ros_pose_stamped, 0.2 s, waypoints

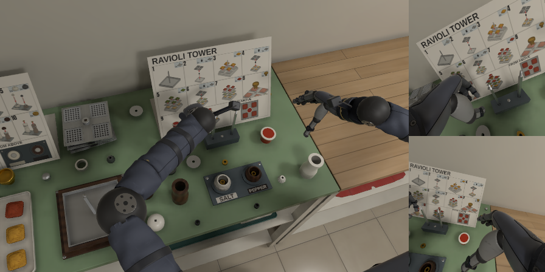R 560 -261 223, 11 41 -91, 97 -26 0, 96, tips 15 -12 123, 21 106 124, 4 106 125, -13 107 122, -28 104 102. L 675 9 127, -4 -21 -98, -100 -4 5, 12, tips 15 -27 124, 15 -66 126, 6 -43 75, -10 -41 66, -21 -39 59. Base. Camera 158 266 1015, 46 -24 -85, -35 -93 7
right_pose: {position: {x: 0.5602, y: -0.2615, z: 0.2226}, orientation: {x: -0.775, y: -0.594, z: -0.172, w: 0.130}}
right_gripper: {position: 0.0960}
right_thumb: {thumb_x: 0.0150, thumb_y: -0.0121, thumb_z: 0.1231}
right_index: {index_x: 0.0211, index_y: 0.1057, index_z: 0.1242}
right_middle: {middle_x: 0.0040, middle_y: 0.1064, middle_z: 0.1253}
right_ring: {ring_x: -0.0125, ring_y: 0.1068, ring_z: 0.1216}
right_little: {little_x: -0.0282, little_y: 0.1044, little_z: 0.1022}
left_pose: {position: {x: 0.6749, y: 0.0092, z: 0.1273}, orientation: {x: 0.719, y: -0.686, z: 0.059, w: 0.093}}
left_gripper: {position: 0.0122}
left_thumb: {thumb_x: 0.0152, thumb_y: -0.0274, thumb_z: 0.1243}
left_index: {index_x: 0.0153, index_y: -0.0659, index_z: 0.1257}
left_middle: {middle_x: 0.0065, middle_y: -0.0433, middle_z: 0.0746}
left_ring: {ring_x: -0.0099, ring_y: -0.0405, ring_z: 0.0657}
left_little: {little_x: -0.0212, little_y: -0.0387, little_z: 0.0590}
base: {forward: 0.0000, left: 0.0000, turn_left: 0.000}

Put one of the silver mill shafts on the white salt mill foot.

right_pose: {position: {x: 0.5602, y: -0.2613, z: 0.2226}, orientation: {x: -0.772, y: -0.597, z: -0.174, w: 0.131}}
right_thumb: {thumb_x: 0.0149, thumb_y: -0.0120, thumb_z: 0.1231}
right_index: {index_x: 0.0211, index_y: 0.1056, index_z: 0.1243}
right_middle: {middle_x: 0.0039, middle_y: 0.1063, middle_z: 0.1253}
right_ring: {ring_x: -0.0126, ring_y: 0.1067, ring_z: 0.1216}
right_little: {little_x: -0.0282, little_y: 0.1043, little_z: 0.1022}
left_pose: {position: {x: 0.6758, y: -0.0197, z: 0.1152}, orientation: {x: 0.719, y: -0.686, z: 0.059, w: 0.093}}
left_gripper: {position: 0.0118}
left_thumb: {thumb_x: 0.0150, thumb_y: -0.0275, thumb_z: 0.1244}
left_index: {index_x: 0.0151, index_y: -0.0662, index_z: 0.1257}
left_middle: {middle_x: 0.0064, middle_y: -0.0436, middle_z: 0.0731}
left_ring: {ring_x: -0.0100, ring_y: -0.0404, ring_z: 0.0659}
left_little: {little_x: -0.0209, little_y: -0.0389, little_z: 0.0587}
